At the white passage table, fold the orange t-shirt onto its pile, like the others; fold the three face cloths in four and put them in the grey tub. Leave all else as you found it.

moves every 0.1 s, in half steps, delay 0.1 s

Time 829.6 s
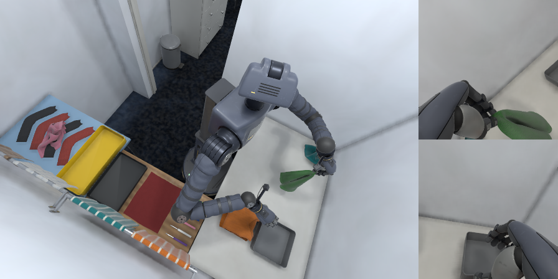C568 R613760250544590506562475425056t515511624i521582626m504582625r487583621l473585609e497728249 L668724299500600500417500556000t516463624i522448626m504451626r487453622l472451610e675719375

R487508517508522484500 L502500490500490500500e510480491
R490510516506522485500 L502500490500492500500e510480491
R493510514506522485500 L500500489499492502500e509480493
R495510513508522484500 L499502491499490502500e509480493
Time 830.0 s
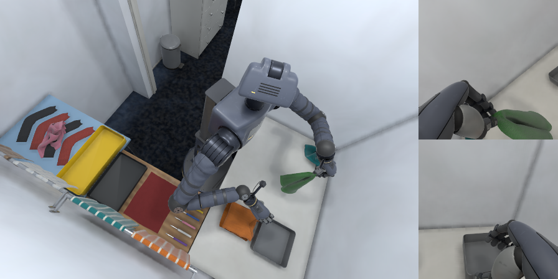C568 R611761254555583502545473415056t515511624i521582626m504582625r487583621l473585609e493734259 L668724297500600500413500550000t516463624i522448626m504451626r487453622l472451610e677714373

R498510512508522484500 L499502491500490500500e508480490
R503512514506522483500 L500500489500490500500e509474486
R506512517506522483500 L499500487500488500500e510468484
R509514522508522484500 L499502485500484500500e511466483
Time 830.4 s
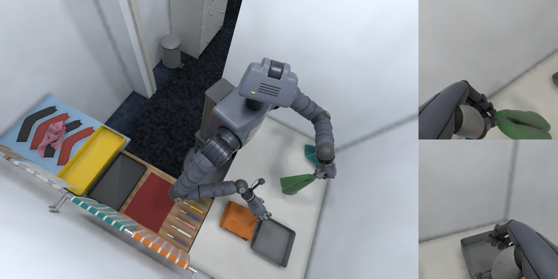C568 R611763256566575497526473407056t515511624i521582626m504582625r487583621l473585609e492742272 L668724295500600500410500543000t516463624i522448626m504451626r487453622l472451610e679709371

R510516525507522486500 L501500485500484500500e509466482
R515518529506522485500 L501500485500486500500e507468481
R517518534506522483500 L499500485498486499500e505468481
R520520539508522484500 L499502487500484500500e503470480
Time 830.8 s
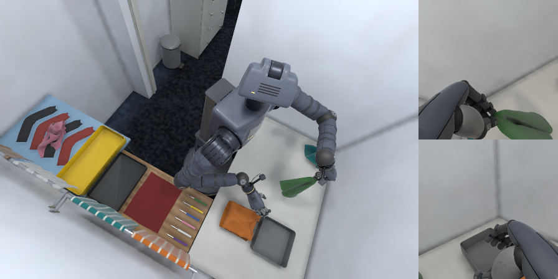C568 R614767262573567489507476403056t515511624i521582626m504582625r487583621l473585609e496750288 L668725291500600500405500532000t516463624i522448626m504451626r487453622l472451610e681702367

R522520540508522484500 L499502487500484500500e501470479
R525522541506522483500 L499502485500484500500e500470477
R528522545506522483500e542516554 L500500483500486500500e498472476
R530520545508520484500e545514523 L500500483500486500500e498476478
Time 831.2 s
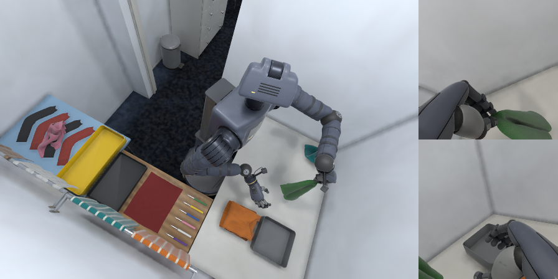C568 R619771271578558479487482402056t515511624i521582626m504582625r487583621l473585609e503755306 L668725288500600500402500521000t516463624i522448626m504451626r487453622l472451610e682695362

R533520544507520486500e548512507 L498502482499486502500e496478477
R533522544507520486500e553510519 L497502484500486500500e495480479
R533522544506518485500 L499502485500486500500e495480479
R533522544505518487500 L499500487500486500500e493484478
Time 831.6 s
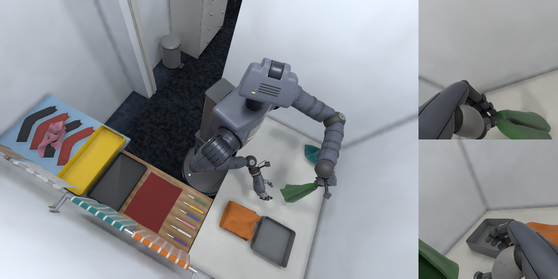C568 R626775280581550470471490405056t515511624i521582626m504582625r487583621l473585609e514757311 L667726284500600500401500510000t516463624i522448626m504451626r487453622l472451610e681690357

R533522542507518488500 L499500487500488500500e494482481
R533518538506514489500e552502521 L499500487498490499500e494484483
R529516532505512491500e549502501 L500502489500490500500e495490485
R522512521505510493500e539500497 L499502491e496490488
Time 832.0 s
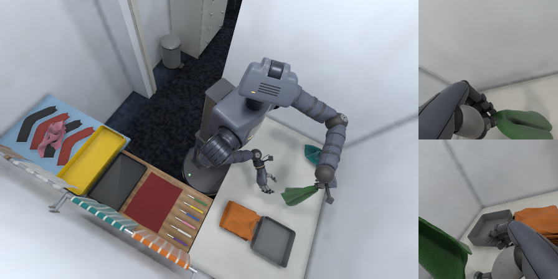C568 R634779289581544462458497409056t515511624i521582626m504582625r487583621l473585609e526758319 L667726282500600500400500501000t516463624i522448626m504451626r487453622l472451610e680687353

R514508514502506494500e527500497 L498500493500496500500e498488493
R507504509e514500497 Le500492496
hold
R500500500502500501500
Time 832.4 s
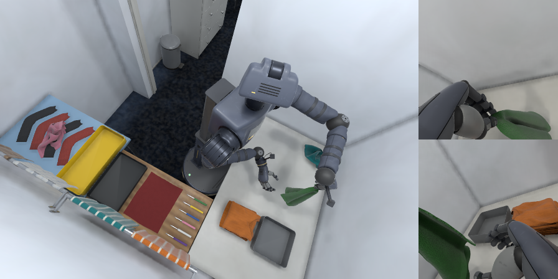C568 R636781292581542459455500411056t515511624i521582626m504582625r487583621l473585609e532758318 L667726280500600500400500499000t516463624i522448626m504451626r487453622l472451610e679685351

hold
hold
R498500499
L500500500
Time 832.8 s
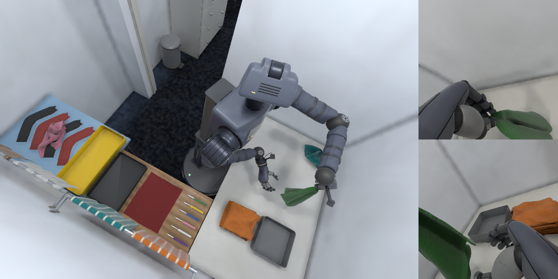C568 R637781292581542459455500411056t515511624i521582626m504582625r487583621l473585609e532758318 L667726280500600500400500499000t516463624i522448626m504451626r487453622l472451610e679685351

hold
hold
hold
hold
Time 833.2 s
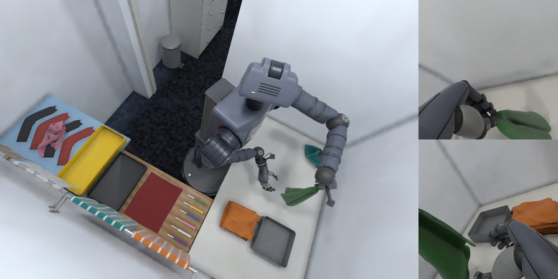C568 R636781292581542459455500411056t515511624i521582626m504582625r487583621l473585609e532758318 L667726280500600500400500499000t516463624i522448626m504451626r487453622l472451610e679685351

hold
hold
hold
hold
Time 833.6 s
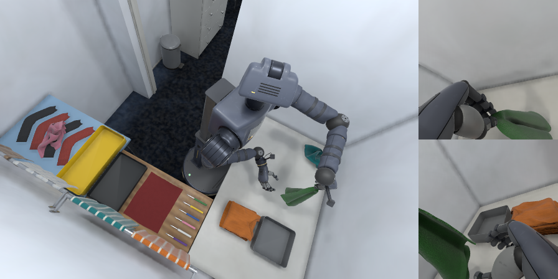C568 R636781292581542459455500411056t515511624i521582626m504582625r487583621l473585609e532758318 L667726280500600500400500499000t516463624i522448626m504451626r487453622l472451610e679685351

hold
hold
hold
hold
hold
